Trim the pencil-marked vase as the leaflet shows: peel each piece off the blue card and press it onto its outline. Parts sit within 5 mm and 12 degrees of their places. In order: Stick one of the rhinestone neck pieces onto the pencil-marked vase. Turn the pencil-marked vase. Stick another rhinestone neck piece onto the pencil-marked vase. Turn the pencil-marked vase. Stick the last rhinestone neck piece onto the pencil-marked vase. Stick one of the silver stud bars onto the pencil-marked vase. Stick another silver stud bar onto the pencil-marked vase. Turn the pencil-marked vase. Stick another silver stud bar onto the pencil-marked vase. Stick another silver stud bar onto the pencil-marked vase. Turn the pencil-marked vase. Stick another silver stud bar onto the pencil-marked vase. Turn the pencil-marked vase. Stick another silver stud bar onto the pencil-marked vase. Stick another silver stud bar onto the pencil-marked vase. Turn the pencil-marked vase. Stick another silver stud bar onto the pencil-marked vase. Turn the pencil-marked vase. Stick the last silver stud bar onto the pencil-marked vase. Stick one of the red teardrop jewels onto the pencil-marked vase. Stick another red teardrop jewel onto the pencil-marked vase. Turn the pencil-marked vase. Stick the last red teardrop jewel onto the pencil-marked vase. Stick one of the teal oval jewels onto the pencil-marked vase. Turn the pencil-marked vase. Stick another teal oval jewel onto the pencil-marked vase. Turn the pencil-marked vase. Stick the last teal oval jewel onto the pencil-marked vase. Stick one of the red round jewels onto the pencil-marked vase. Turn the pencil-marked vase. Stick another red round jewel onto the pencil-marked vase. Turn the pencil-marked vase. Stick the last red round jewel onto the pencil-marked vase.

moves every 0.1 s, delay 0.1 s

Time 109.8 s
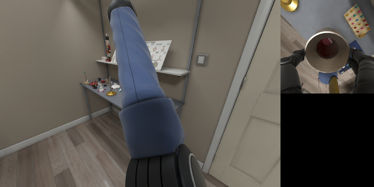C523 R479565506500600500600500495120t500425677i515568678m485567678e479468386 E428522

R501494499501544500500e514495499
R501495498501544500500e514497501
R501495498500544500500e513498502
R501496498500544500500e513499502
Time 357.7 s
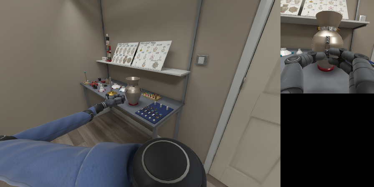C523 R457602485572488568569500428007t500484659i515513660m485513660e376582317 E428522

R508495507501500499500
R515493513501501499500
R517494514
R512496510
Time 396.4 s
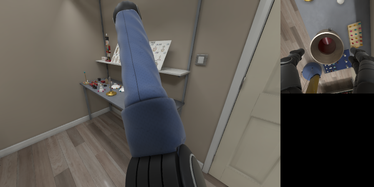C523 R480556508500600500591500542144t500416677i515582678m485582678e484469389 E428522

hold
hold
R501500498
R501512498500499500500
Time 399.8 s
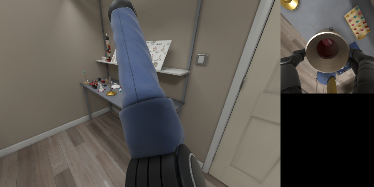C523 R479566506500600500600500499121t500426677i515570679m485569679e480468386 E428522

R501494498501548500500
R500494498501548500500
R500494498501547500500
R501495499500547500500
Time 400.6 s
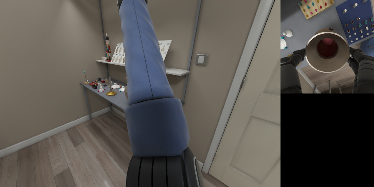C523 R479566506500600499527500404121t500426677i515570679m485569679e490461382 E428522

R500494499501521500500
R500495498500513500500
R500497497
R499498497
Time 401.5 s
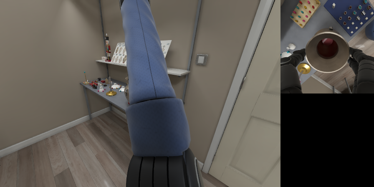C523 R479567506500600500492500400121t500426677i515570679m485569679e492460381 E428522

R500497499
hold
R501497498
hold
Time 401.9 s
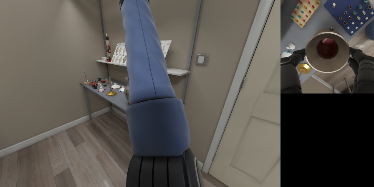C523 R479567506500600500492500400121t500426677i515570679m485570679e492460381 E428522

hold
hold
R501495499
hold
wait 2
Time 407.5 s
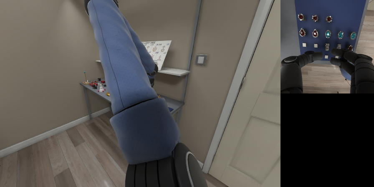C523 R515619450500600500572500430020t500477659i515519660m485519660e462463374 E428522

Rt500502500i500501500m500501500
hold
hold
R503508502
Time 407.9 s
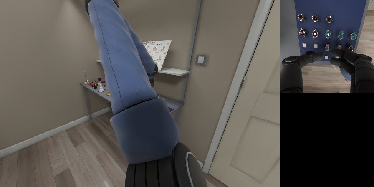C523 R515619450500600500572499430018t500479658i515519660m485519660e463464375 E428522

R506517504
R506519504
R503513502
R502507500
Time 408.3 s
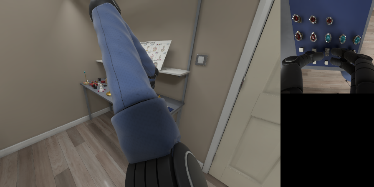C523 R517626451500600499572499430018t500479658i515520660m485520660e463467379 E428522

R501503499
hold
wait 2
Rt500505500i500495500m500495500
hold
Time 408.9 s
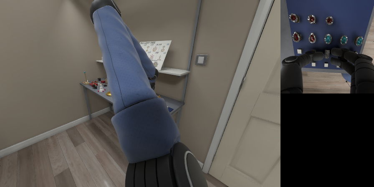C523 R517628452500600500572499430018t500479658i515520660m485520660e463469381 E428522

Ri500495500m500495500
Rt500503500i500495500m500495500
Rt500503500i500495500m500495500
Rt500499500i500495500m500495500
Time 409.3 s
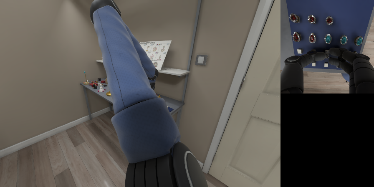C523 R517627452500600500572500430007t500484659i515514660m485514660e463469381 E428522

Rt500500499i500499499m500499499
Rt500503498i500497498m500498498
Rt500506497i500496497m500497497
Rm500496497
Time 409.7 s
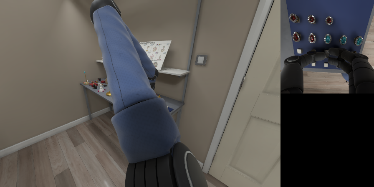C523 R517627452500600500572500430007t500483659i515513660m485513660e463469381 E428522

R500497498t500507496i500495497m500495497
R500493498
R499487497m500495498e504494497
R497480495e503490492
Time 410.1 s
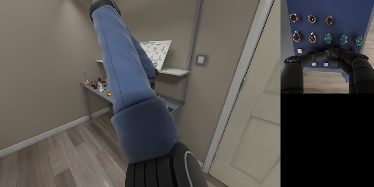C523 R517627451500600500572500430006t500484659i515513660m485513660e463469380 E428522

R490478497503500496500e481494484
R479480504507501488500e446507474
R468485511511500481500e418521465
R462489514514499477500e407534459
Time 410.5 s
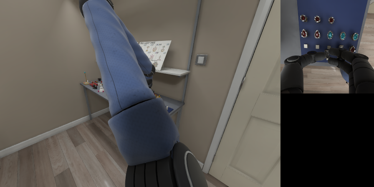C523 R512619452507600504571498430006t500484659i515513660m485513660e453466372 E428522

R462492514516499476500e405545455
R462494513517498476500e409555453
R462497513517497477500
R462500514518496478500
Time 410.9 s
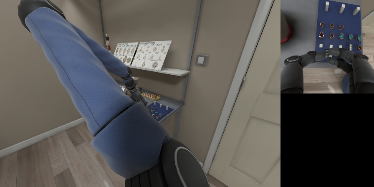C523 R498615458538589525570489430006t500484659i515513660m485513660e417481353 E428522

R463502514519496479500
R465504514520496480500e441582457
R468504514520496480500e451584461
R470504514520495481500e460586465
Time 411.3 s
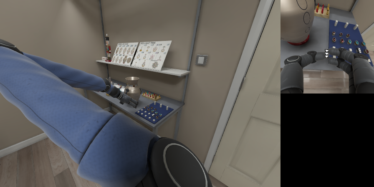C523 R485615465557569544570487430006t500484659i515513660m485513660e390510333 E428522

R471504515521495482500e470584472
R473503515521495483500e478583477
R476502516522495483500e484588481
R480502516522496484500
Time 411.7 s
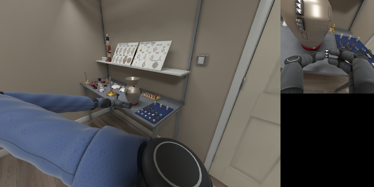C523 R472616473569533565571488431006t500484659i515513660m485513660e377541321 E428522

R482501516523496485500
R485498518523496485500
R487497518523496486500e512589506
R491495515520497489500e515572511
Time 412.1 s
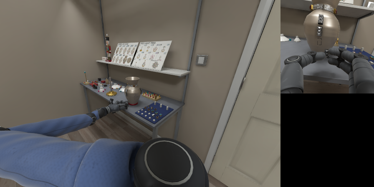C522 R464615480568497573573494432006t500484659i515513660m485513660e375576317 E428522

R495495511516498491500e515556512
R499495506e511535509
R501497502504499498500e506518505
R501497499502499499500
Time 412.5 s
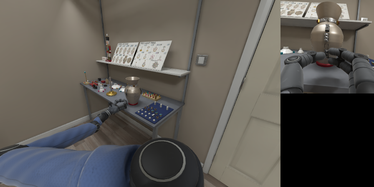C523 R461614485565474572574500433006t500484659i515513660m485513660e380597320 E428522

R501498499
hold
hold
R501497500
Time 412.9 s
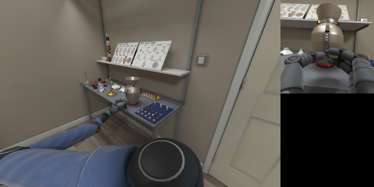C523 R461614485564472572575500433006t500484659i515513660m485513660e380598320 E428522

R505494507500501500500
R510490514500502500500
R512490515
R511493510
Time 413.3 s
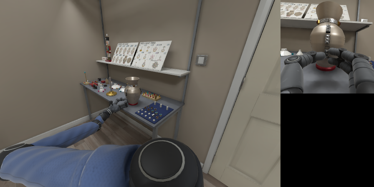C523 R463612489565472570573500432006t500484659i515513660m485513660e381598323 E428522

R507495506
R506496504e503500510
R503497502
hold
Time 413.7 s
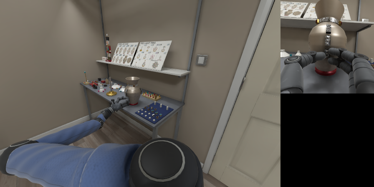C523 R466610492565472570573500432006t500484659i515513660m485513660e382598327 E428522

hold
R501498500501500500500t500504498i500497499m500497499
Rt500500501i500499500m500499500
Rt500498500i500502500m500502500
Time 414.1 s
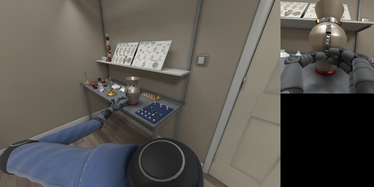C523 R466610492565472570573500432007t500484659i515513660m485513660e382598328 E428522

R501498499t500497500i500503500m500503500
R498499496t500495500i500505500m500505500
R494500492t500493500i500509500m500509500
R489503486t500495500i500507500
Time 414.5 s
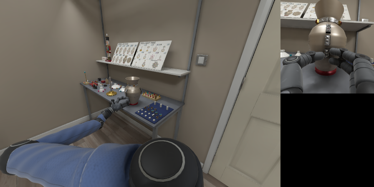C523 R465611491565472570573500432014t500480659i515516660m485516660e382598327 E428522

R486504483
R490503488
R496500495500501500500
R502498499
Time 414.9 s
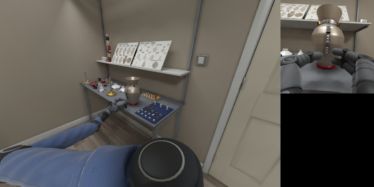C522 R460612487565472570573500432024t500476659i515522660m485523660e381598322 E428522

R501498499
hold
hold
R500498499
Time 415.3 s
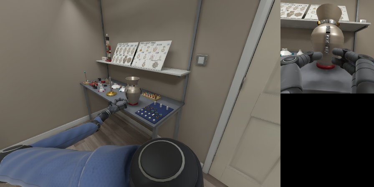C523 R461613487566472570573500432024t500476659i515522660m485523660e381598322 E428522

R500497499
hold
R500498499
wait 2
R501485491497498501500t500493501i500507500m500507500e494483493
R502471484493495502500t500487502i500516505m500515505e487468479
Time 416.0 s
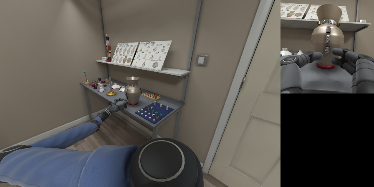C523 R460612487566472570573500432024t500476659i515522660m485523660e380598321 E428522

R503452479488492503500t500484511i500523518m500522518e483452469
R506444479483490503500t500474517i500522515m500521515e484437470
R508440484481489504500t500473513i500524509m500524509e487422477
R510444491481489504500t500473506i500525502m500525502
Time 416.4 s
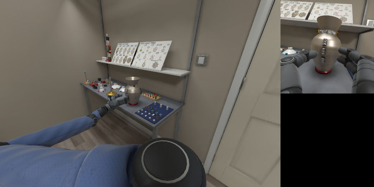C523 R461597480558485580580492440067t500456670i515546675m485546676e374580310 E428522

R510449499482490503500t500475501i500527501m500527501e499436497
R511455505482491503500t500479500i500517501m500517501e504437507
R511459509482491503500i500513500m500513500e510429517
R512459512482491503500t500494500e517415523
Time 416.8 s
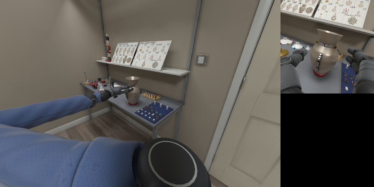C522 R465577480546510588588481456131t500422677i515576678m485575678e373550308 E428522

R513463514481492503500e524417528
R513464519480492503500e527430535
R513466521479491503500e532435540
R514469524478491503500e543429545
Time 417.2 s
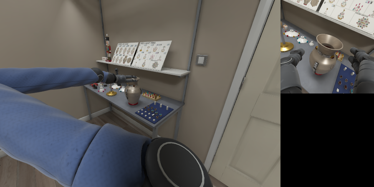C522 R470563486535535587593475472143t500416677i515582678m485582678e381519318 E428522

R515471526476491503500
R515474527474491504500
R514478528472491505500
R513483526472492505500
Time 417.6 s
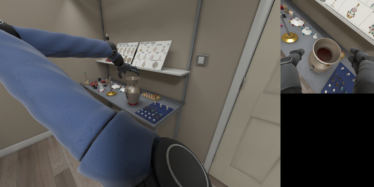C523 R475553497523563574596473493143t500416677i515582678m485582678e401490336 E428522

R512489523472493504500e579457562
R508495518473493504500
R506499514475494505500
R505503510476495505500
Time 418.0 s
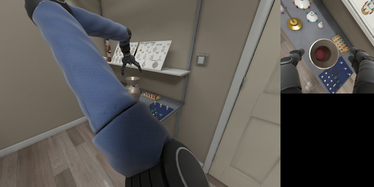C523 R478550506513588546597479513143t500416677i515582678m485582678e431472359 E428522

R504505506478496505500
R502508502479497506500
R500508500481497505500
R500508498484498504500
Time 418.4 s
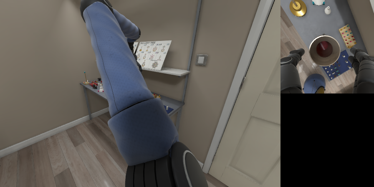C523 R479553508504599516597492524143t500416677i515582678m485582678e461468378 E428522

R500506497489499503500
hold
hold
R499498498
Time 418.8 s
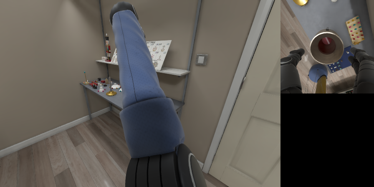C523 R479556507500600500596500527143t500416677i515582678m485582678e480470388 E428522

hold
hold
hold
R501499499
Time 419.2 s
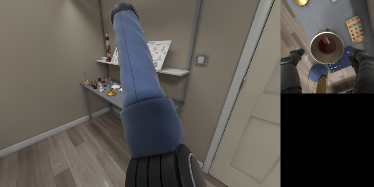C523 R479556507500600500596500527143t500416677i515582678m485582678e481470389 E428522

R501499498
hold
hold
hold
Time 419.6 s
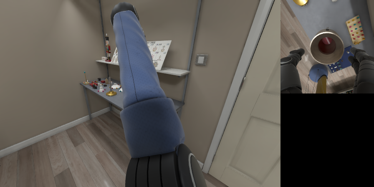C523 R479556507500600500596500527143t500416677i515582678m485582678e481470389 E428522

R500513498
R500526498
R500528498
R501519498
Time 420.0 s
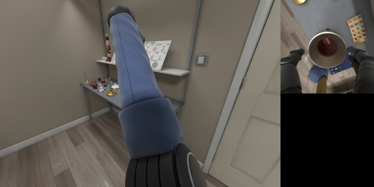C523 R479563507500600500596500527143t500416677i515582678m485582678e477472390 E428522

R501508498500500501500
hold
hold
R501498498
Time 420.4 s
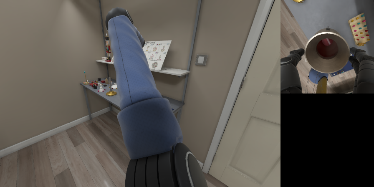C523 R479567507499600500596501527143t500416677i515582678m485582678e475474390 E428522

hold
hold
R501498498
R501497498
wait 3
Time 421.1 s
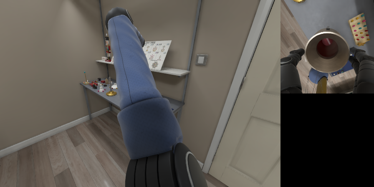C523 R479567507499600500596501527143t500416677i515582678m485582678e475474390 E428522

Rt500505500i500496500m500496500
Rt500513500i500488500m500488500
Ri500488500
Rt500508500i500489500m500489500
Rt500495500i500501500m500501500
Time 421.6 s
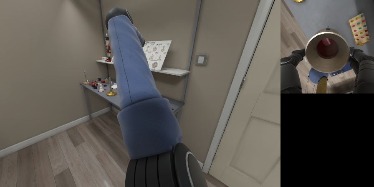C523 R479567507499600500596501527123t500426677i515572678m485572678e475474390 E428522

Rt500501502i500499501m500499501
Rt500510503i500494502m500494502
Rt500514503i500490502m500490502
Rt500514502i500486501m500487501
Rt500515501
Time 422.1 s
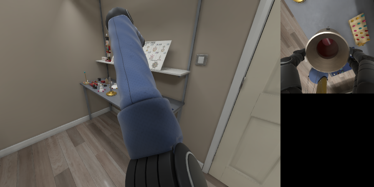C523 R479567507499600500596501527122t500425678i515570679m485570679e475474390 E428522

R500498498500500499500
R500497498t500516501i500489501
R500495498
R501494498
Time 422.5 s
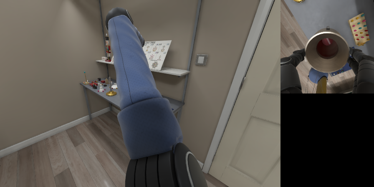C523 R479567507500600499596500527121t500425677i515569679m485568679e475474390 E428522

R501493498501501500500
R500492498501506499500
R500493498501513499500
R500494498500522500500
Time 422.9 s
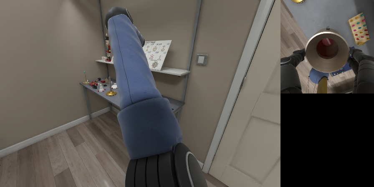C523 R479566506500600500597500523121t500425677i515569679m485568679e475473389 E428522

R501495498500530500500
R501494498500539500500e518492498
R500494498501545500500
R500493498501547500500
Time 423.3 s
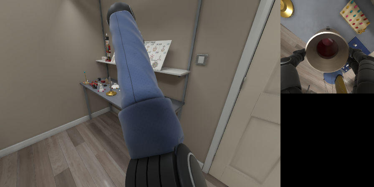C523 R479567506500600499598499482121t500425677i515569679m485568679e479470387 E428522

R501494498501547500500
R500495499501547500500
R501495498501547500500
R501495498501542500500
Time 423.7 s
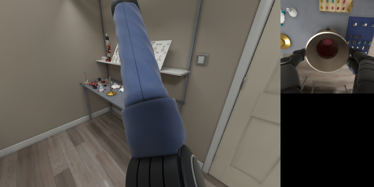C523 R479566506500600500564500423121t500425677i515569679m485568679e484464384 E428522

R501494498500535500500
R500494499500525500500
R501495499501517500500
R500497498501508500500
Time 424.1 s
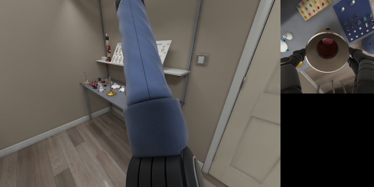C523 R479566506500600499520499402121t500425677i515569679m485568679e488462382 E428522

R500497498
R500497498
R501497499
R501497498500500500500
